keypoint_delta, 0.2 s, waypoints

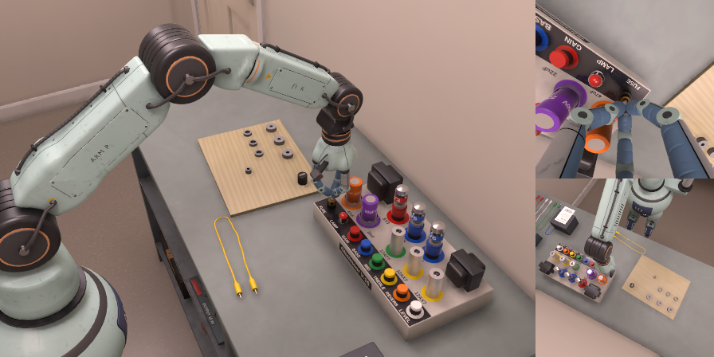R 111 848 927, -1 100 1, -50 -1 87, 2, tips 0 -8 146, 8 5 146, -8 5 146. Base. Camera 951, -3 66 75, 100 4 0

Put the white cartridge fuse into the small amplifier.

R500507500498501504502501496t500505497i494497496m506496496
